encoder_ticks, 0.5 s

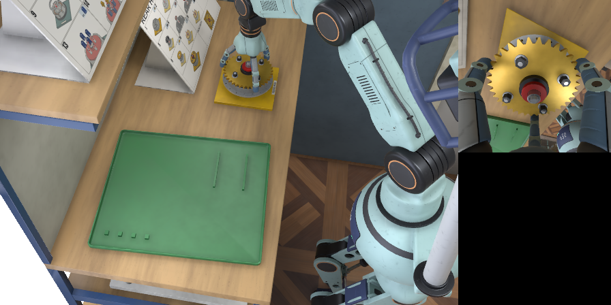R joints 41 37 81 6 57 142, 424 -380 78, 0 0 -100, -99 11 0, 142, tips 0 -81 146, 68 39 147, -69 40 147. Torso joints 274. Base. Camera 290 795 1255, 9 -59 -81, -98 -17 1
2517,2463,2971,2117,2692,3663,142,0,-81,146,68,39,147,-69,40,147,274,0,0,2048

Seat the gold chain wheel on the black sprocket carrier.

2517,2466,2967,2119,2694,3653,129,0,-74,148,59,34,151,-59,32,151,274,0,0,2048
